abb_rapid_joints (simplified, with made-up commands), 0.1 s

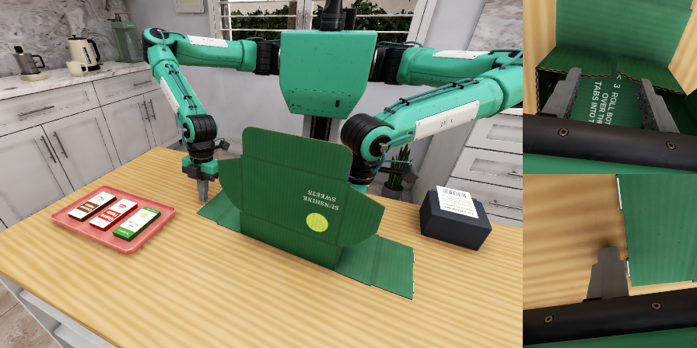R joints 103 42 -125 101 86 -59 66, 612 -249 16, 15 -1 -99, 12 99 1, 0. L joints 96 31 -106 87 96 -78 -42, 647 161 80, -1 1 -100, 99 -12 -1, 60. Torso joints 555. Base. Camera 1108 123 471, -79 -29 -53, -35 94 0
T_ROB_R: MoveAbsJ [102.5,41.9,-124.5,101.1,86.2,-58.8,66.1], v10, fine, tool0;
T_ROB_R: g_MoveTo 0.0;
T_ROB_L: MoveAbsJ [96.1,31.4,-105.9,87.2,96.1,-78.3,-42.2], v10, fine, tool0;
T_ROB_L: g_MoveTo 59.7;
Set_torso [555.3];
Set_base [0.0,0.0,0.0];

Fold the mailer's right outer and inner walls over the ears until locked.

T_ROB_R: MoveAbsJ [101.9,41.7,-124.6,100.8,85.7,-58.4,66.2], v50, fine, tool0;
T_ROB_L: MoveAbsJ [95.3,31.2,-106.2,86.7,95.9,-77.7,-42.5], v50, fine, tool0;
T_ROB_L: g_MoveTo 60.6;
Set_base [0.1,0.0,0.0];
